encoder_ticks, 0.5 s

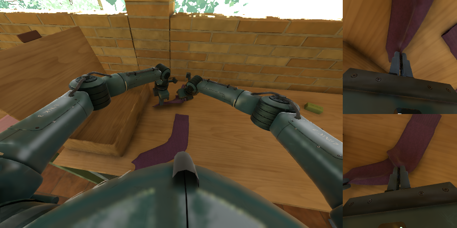R joints 74 9 -89 52 62 -48 27, 677 -17 50, 52 22 -83, 42 -91 2, 4. L joints 80 9 -93 47 78 -80 -23, 615 113 51, 8 11 -99, -88 -45 -12, 4. Torso joints 394. Base. Head 5 48. Camera 108 7 520, 67 6 -74, 9 -100 0
2888,2148,1034,2645,2755,1504,2355,4,2957,2154,985,2585,2936,1142,1791,4,394,0,0,2048,2105,2594

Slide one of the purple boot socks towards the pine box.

2897,2261,1008,2918,2687,1407,2525,5,2958,2278,990,2886,2924,1100,1960,6,394,0,0,2048,2103,2593
